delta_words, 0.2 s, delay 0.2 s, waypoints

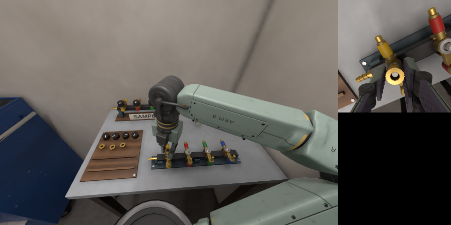R -5 384 237, -1 100 0, 92 0 -39, 24. Base. Camera 468, 0 64 77, 100 0 0

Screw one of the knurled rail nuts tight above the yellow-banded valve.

R right 1 up 1 ccw 27 open 7 B499500500
